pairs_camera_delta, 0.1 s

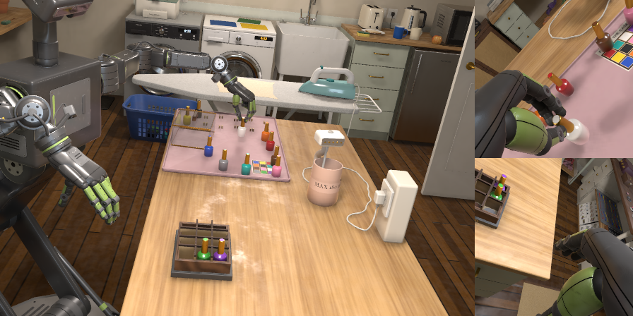R -309 104 1072, -10 91 41, 97 19 -18, 96, tips 15 -12 123, 21 106 124, 4 106 125, -13 107 122, -28 104 102. L 22 -153 1977, -3 92 40, -97 -13 21, 6, tips 15 -37 124, 24 -60 126, 6 -56 124, -10 -42 57, -22 -42 52. Base. Camera 1626, 11 -91 -41

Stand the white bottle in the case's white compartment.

R: position x=+0 y=+0 z=+0 rotation rx=+0.1 ry=+0.0 rz=+0.0 thumb thumb_x=+0 thumb_y=+0 thumb_z=+0 | L: position x=+2 y=-19 z=-26 rotation rx=-0.1 ry=+0.4 rz=+0.2 grip=-6 thumb thumb_x=+2 thumb_y=-4 thumb_z=-1 index index_x=-1 index_y=+6 index_z=-2 middle middle_x=+0 middle_y=-2 middle_z=+1 ring ring_x=+0 ring_y=-1 ring_z=+1 little little_x=+0 little_y=+1 little_z=+1 | base forward=+0 left=+0 turn_left=+0.0
